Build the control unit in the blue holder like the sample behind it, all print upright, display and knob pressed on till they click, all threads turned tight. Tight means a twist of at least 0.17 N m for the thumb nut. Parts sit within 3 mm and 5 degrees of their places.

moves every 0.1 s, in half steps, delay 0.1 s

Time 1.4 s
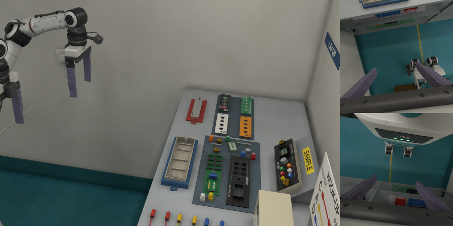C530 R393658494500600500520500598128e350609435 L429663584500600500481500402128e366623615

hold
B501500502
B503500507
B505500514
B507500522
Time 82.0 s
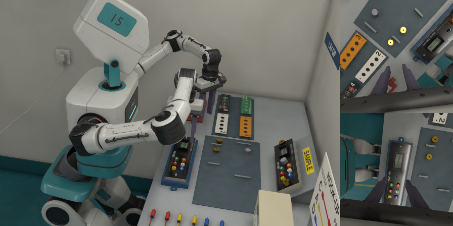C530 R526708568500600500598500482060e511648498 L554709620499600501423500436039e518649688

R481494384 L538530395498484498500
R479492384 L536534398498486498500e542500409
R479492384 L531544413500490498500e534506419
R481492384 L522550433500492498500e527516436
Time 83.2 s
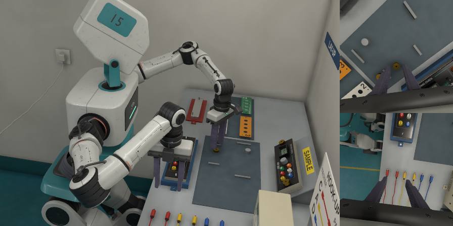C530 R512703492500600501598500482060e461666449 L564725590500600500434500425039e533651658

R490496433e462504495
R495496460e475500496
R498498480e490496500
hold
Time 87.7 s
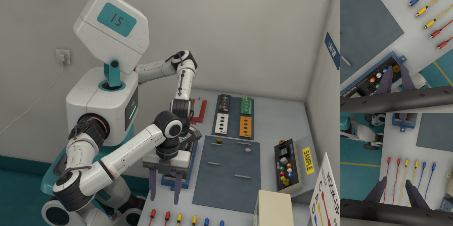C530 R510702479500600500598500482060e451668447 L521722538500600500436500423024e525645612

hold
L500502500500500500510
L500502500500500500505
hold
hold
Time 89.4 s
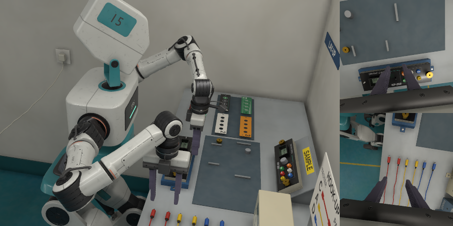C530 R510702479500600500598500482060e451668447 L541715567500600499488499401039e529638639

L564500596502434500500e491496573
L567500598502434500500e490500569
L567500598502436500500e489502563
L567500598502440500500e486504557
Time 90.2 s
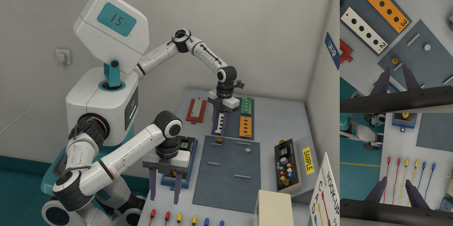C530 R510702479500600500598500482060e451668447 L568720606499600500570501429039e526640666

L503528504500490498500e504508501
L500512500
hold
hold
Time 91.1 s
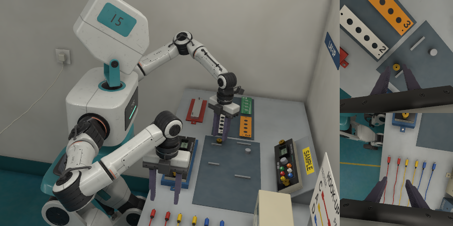C530 R510702479500600500598500482060e451668447 L569728608500600500566500425039e527644668

L500514500
L500506500
hold
hold
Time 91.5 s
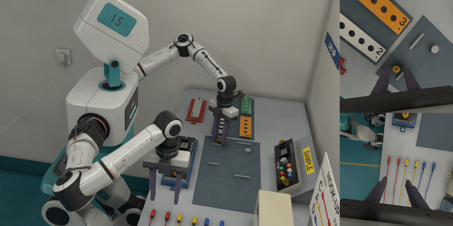C530 R510702479500600500598500482060e451668447 L569731608500600500561500421029e528646668

hold
R500500502500498500473 L500496500
R502504512500490500500 L500478500500500500497
R505506528500476500500 L498458500500496500500
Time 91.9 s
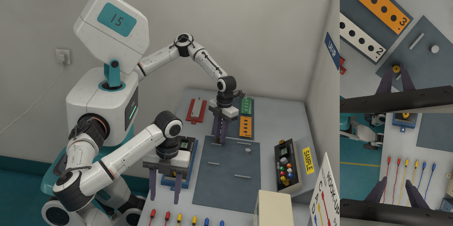C530 R510702479500600500599500484060e451668447 L569730608500600500561500421023e528646668

R509510549500450500500 L484440499500482500500e482466499
R512516567500426500500 L465432496500464500500
R511518573500410500500 L436452494500450500500
R513518573500404500500 L413480494500442502500
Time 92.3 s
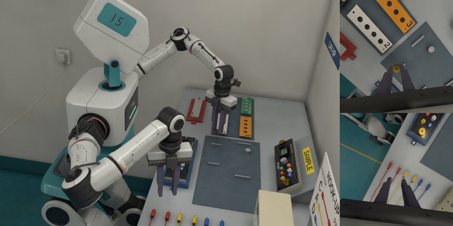C530 R512705491500600499596500527033e456666448 L563717607501600500575500434023e524640669

R513516569502402500500e545486514 L405494493500438502500e464462513
R512516565502400500500e546486516 L405498491500438500500e461458509
R512516565500400500500e550490519 L413500492500448500500e467466506
R512516565500400500500e553492521 L426502495500460502500e472474503
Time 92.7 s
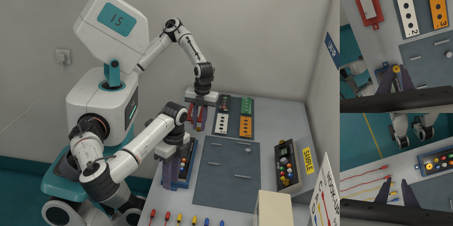C530 R515708506500600500551500586033e467663451 L543716605501600500597499474023e516631673

R512516565502400500500e553496525 L449504497500474502500
R512516565502400500500e554498527 L469502498500486502500
R512516567500400500500 L486502499498494502500
R513516571500402500500
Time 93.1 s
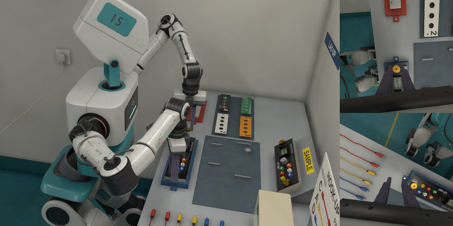C530 R518712520500600500477500597033e479662456 L533717605500600501600500491023e511627673

R513520573500408500500
R512524567502418500500e554506541
R509524547502440500500
R505522526500466500500
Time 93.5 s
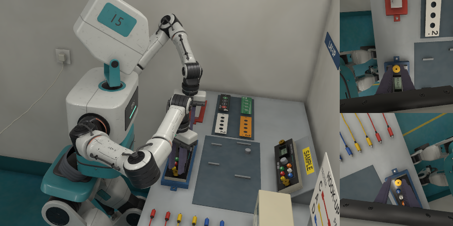C530 R520717535500600500422500562033e493663466 L533717605500600500600500491023e511627673

R502514512500484500500
hold
hold
hold
hold
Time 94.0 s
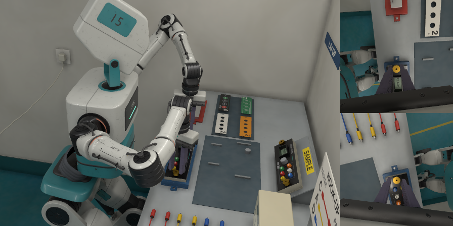C530 R521719538500600500415500553033e496664468 L533717605500600500600500491023e511627673

L499504484
L498508470
L498512476
L499512492
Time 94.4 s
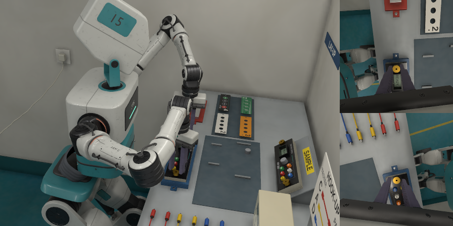C530 R521719538500600500415500553033e496664468 L532718601500600500600500491023e513627670

L500512500
L500512502
L500512500
L500512500
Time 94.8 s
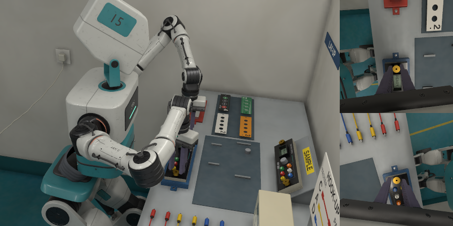C530 R521719538500600500415500553033e496664468 L532721601500600500600500491023e514627669

hold
L500502500
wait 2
R500506498
R500514498
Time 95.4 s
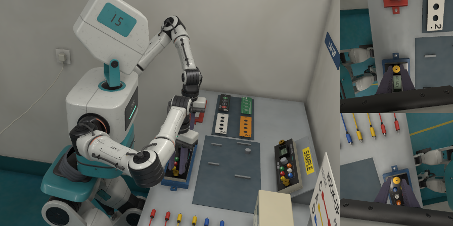C530 R521719538500600500415500553033e496664468 L532722601500600500600500491023e514627668

R500516500
R500516500500500500488
hold
hold
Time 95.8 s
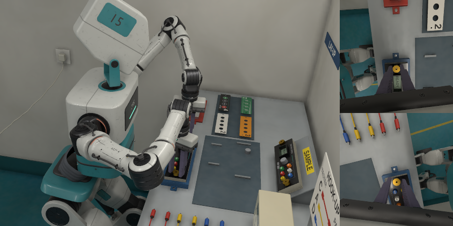C530 R521722537500600500415500553033e496666467 L532722601500600500600500491023e514627669

R500500500
R500500500500508500500 L500502500500508500500
R500500500500550500500 L500502500500548500500
R500500500500594500500e493484497 L500502500500594500500e519526513
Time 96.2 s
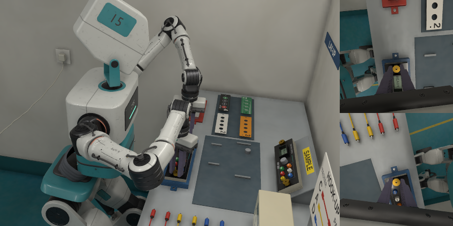C530 R521722537500600500420500560024e496666467 L532722601500600500599500484023e514628669

R500500500500614500500 L500502500500614500500
R500500500500618500500 L500502500500618500500
R500500500500618500500e494482499 L500502500500620500500e519532513
R500500500500618500500 L498502500500620500500
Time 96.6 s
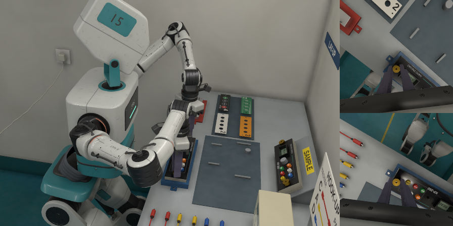C530 R520723537500600500492500600024e495663467 L532722600500600500553500415023e519634672

R500500500500618500500 L498502500500618502500e516530509
R500500500500618500500 L498502500500618502500
R500500500500618500500e492478501 L500502502500618500500e514528508
R500500498500618500500 L500502502500618500500
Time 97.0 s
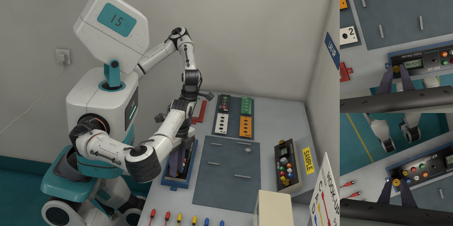C530 R521723538500600500573500568024e494659467 L532722600500600500466500406023e522641674

R500500498500618500500 L500502502500618500500
R500500498500618500500e492478503 L500502502500616502500e511524504
R500500498498618500500 L500500502502616500500
R500500498500616500500 L500500502502618500500
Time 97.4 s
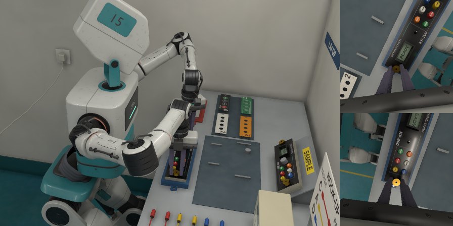C530 R521723538500600500599500485024e492655468 L532722600500600500406500467023e525647675

R500500498500616500500e492478503 L500500502500618500500e509522502
R500500498500618500500 L500500502500618500500
R500500498498618500500 L500500502500618500500
R500500498500618500500e493476507 L502500502500618500500e506520501
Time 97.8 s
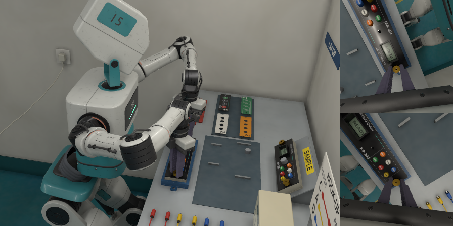C530 R521723537500600500551500414024e491650468 L532722600500600500416500554023e527652675

R500500498500618500500 L502500502500616500500
R500498498500618500500 L500500502500616500500
R498498500500618502500e490474510 L500500502500618500500e506518499
R498498500500618502500 L500500502500618500500
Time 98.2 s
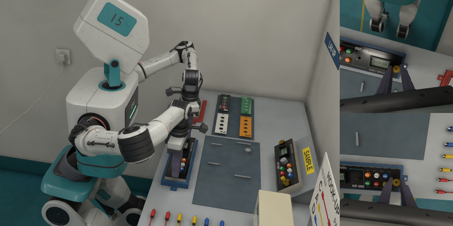C530 R521723537500600500464501407024e489645470 L532722600499600500489500599023e529657676

R500498500498618500500 L500500502500618500500e506516497
R502498498498618500500 L500500500500618500500
R500498498500618500500e486470513 L500500500500618500500e506516499
R500498500500610500500 L500500500500610500500
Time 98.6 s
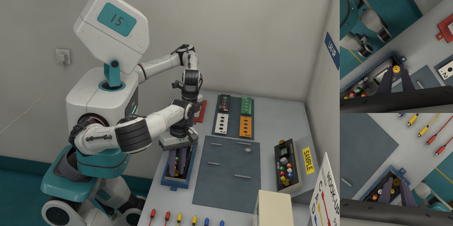C530 R521723537500600500405500470024e487640472 L532722601500600500571500571023e531661675

R500498500500568500500 L500500500500568500500
L500500500500524500500
hold
R500498500498500500500
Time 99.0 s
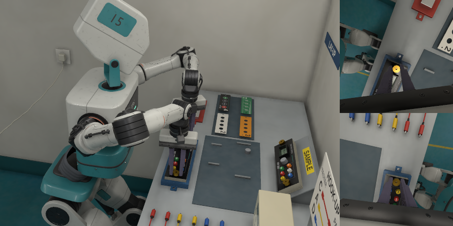C530 R520723537500600500401500511024e485636474 L532722601500600501593500536023e531663675

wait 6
R500496500
hold
hold
hold
R500496500500500500505 L500498500500500500506
R500496500500492500500 L500496498500492500500
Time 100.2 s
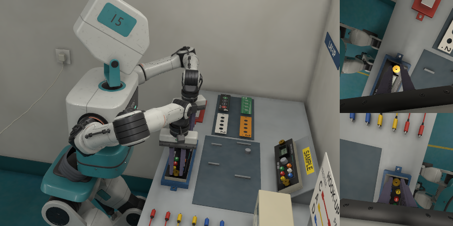C530 R521722537500600500401500511024e485635474 L532722601500600500593500536023e531663675

R500496500500454500500 L500496498500454500500e496486503
R500496502502412500500 L500496498500414500500
R498500500500394500500 L500500500500396500500
R498502498500390500500e510524490 L500502500500392500500e492482501
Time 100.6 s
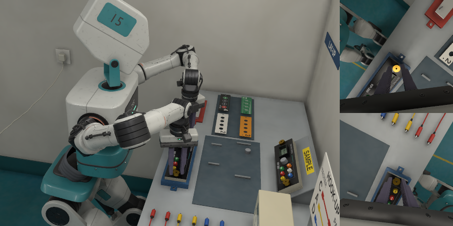C530 R521722538500600500403500477029e486638473 L532721600500600500576500565029e531661675

R500502500500390500500 L500500500500392498500
R500500500500390500500 L500500500500392500500
R500500500500390500500 L500500500500392500500e494482499
R500500500500392500500 L500500500500390500500
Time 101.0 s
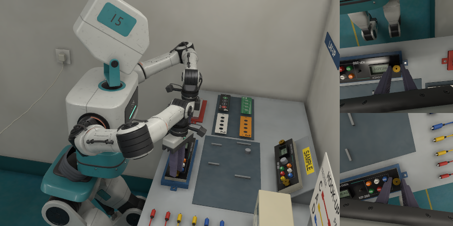C530 R520722537500600500452500412029e488644470 L532721600500600500504500600029e530658675

R500500500500392500500e508518497 L500500500502392500500e492478499
R500500500500390500500 L500500500500392500500
R500500500500390500500 L500498500500392500500
R500500500500390500500e508518497 L500500500500392500500e492478499
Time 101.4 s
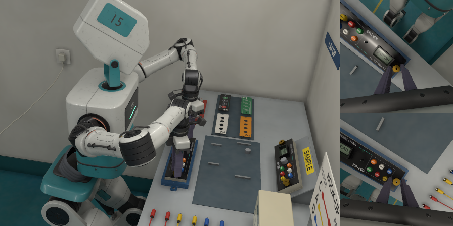C530 R521722538500600500533500406029e490649469 L532721600500600500429500571029e528653675

R500500500500390500500 L500500500500392500500
R500500500500390500500 L498500500500392500500
R500502500500390500500e506518497 L500500500500392500500e491476496
R500500500500390500500 L502500500500392500500
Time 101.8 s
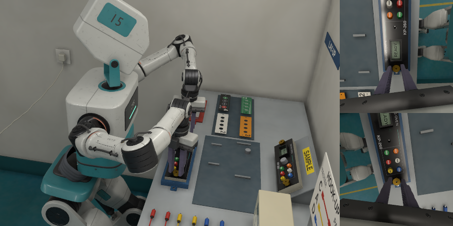C530 R520722538500600500592500462029e492653468 L532721600500600500400500496029e526649675

R500500500500390500500 L500498500500392500500e489474496
R500502500500390500500 L500500500500392500500
R500500500500390500500 L500500500500392500500
R500500500500392500500e504512501 L500500500500392500500e487474494
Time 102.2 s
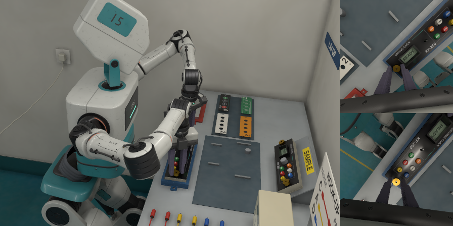C530 R520722537500600500590500543029e493657467 L532721600500600500435500424029e524644674

R500500500500392500500 L500500500500392500500
R500500500500390500500 L500500500500392500500e484472493
R500500500500390500500 L500500500500392500500
R500500500500390500500e506512501 L500498500500392500500e482470491
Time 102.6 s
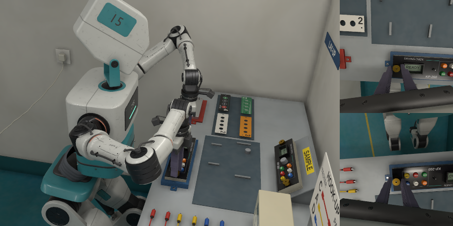C530 R521722538500600500529500596029e494661467 L532721600500600500512500401029e521638673

R500500500500390500500 L500500500500392500500
R500500500500390498500 L500500500500392500500
R500502500500390498500 L500502500500392500500e479468488
R500502500498398500500 L500502500500400498500
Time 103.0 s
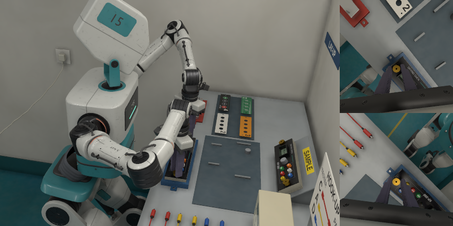C530 R521722537500600501448499585029e495665467 L532721600500600501581501442029e517632670

R500502500498436500500 L498500500500438498500
hold
L500500500
L500500498500500500500
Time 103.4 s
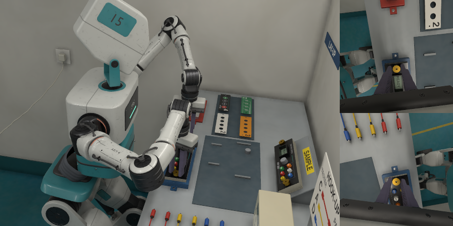C530 R521722538500600500414500551029e497667468 L532722601500600500599500486029e514627668

hold
hold
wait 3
R500502500
hold
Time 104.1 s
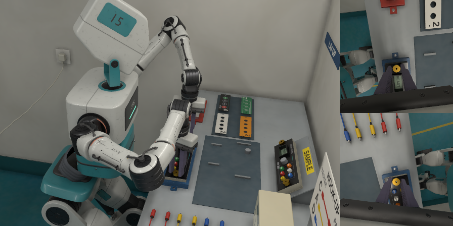C530 R521722538500600500414500551029e497667468 L532722600500600500599500486029e514627668

hold
hold
R500500500500500500493 L500500500500500500493
hold
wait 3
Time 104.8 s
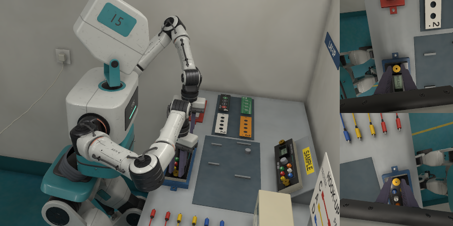C530 R521723538500600500414500551023e497667468 L532722600500600500599500486029e514627668

hold
R500500500500526500500e495490497 L500500500500528500500
R500500500500574500500 L500500500500574502497
R500500500500606500497 L500500502500606502500e521532516
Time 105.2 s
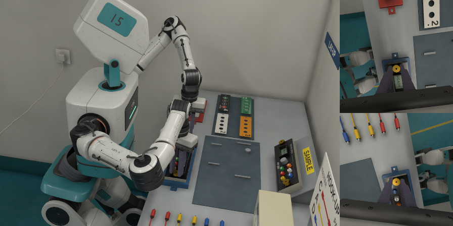C530 R521723537500600500418500558023e496666467 L532722600500600500598500478024e515628669

R500500500500616500496 L500500500500616500500
R500500500500618500508e494482499 L500500500500618500500e519530513
R500500500502618500500 L500500500500618502500
R500500500500618500500 L500500500500618502500e516530511
